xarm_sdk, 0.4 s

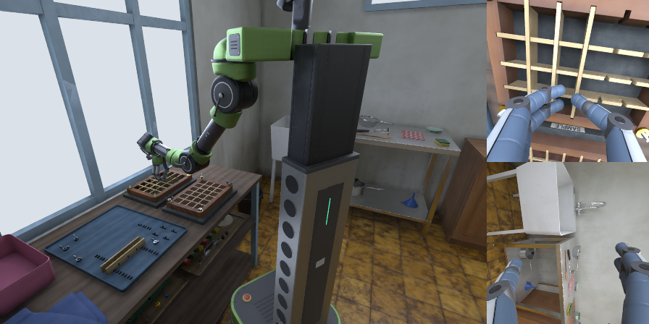R 433 -609 306, 65 -71 -28, 19 -21 96, 126, tips 0 -75 146, 12 74 147, -12 74 147. L 637 393 87, -7 5 -100, 56 -83 -8, 8, tips 0 13 144, 12 -12 146, -12 -12 146. Base. Camera -654 619 721, 79 -46 -40, -51 -86 -1
right.set_servo_cartesian([432.9, -609.2, 305.8, 106.1, -0.1, 42.2])
right.set_gripper_position(850)
right.move_thumb(0.0, -74.9, 145.6)
right.move_index(11.5, 73.7, 146.7)
right.move_middle(-11.5, 73.7, 146.7)
left.set_servo_cartesian([636.5, 393.1, 86.8, -175.5, 1.9, 34.3])
left.set_gripper_position(56)
left.move_thumb(0.0, 13.1, 144.5)
left.move_index(11.5, -12.2, 145.9)
left.move_middle(-11.5, -12.4, 145.9)
base.move(0.0, 0.0, 0.0)

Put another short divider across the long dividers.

right.set_servo_cartesian([432.2, -608.9, 306.2, 106.1, -0.1, 42.2])
right.move_index(11.5, 73.6, 146.8)
right.move_middle(-11.5, 73.6, 146.8)
left.set_servo_cartesian([524.4, 453.0, 100.2, -180.7, 1.5, 57.0])
left.set_gripper_position(37)
left.move_thumb(0.0, 12.4, 145.4)
left.move_index(11.5, -11.5, 146.9)
left.move_middle(-11.5, -10.8, 146.0)
